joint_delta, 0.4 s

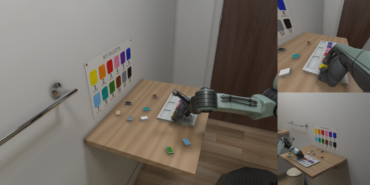R joints -28 6 103 -50 -107 126, 550 42 820, 51 -12 -85, -23 -97 0, 6, tips 22 37 129, 24 71 131, 8 53 76, -14 51 68. Torso joints 620. Base. Camera 531 823 1375, 21 -85 -48, -98 -22 -3

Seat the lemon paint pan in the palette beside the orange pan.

R500499496501504504494t501506497i501495497m500500500r500500500 B500500500
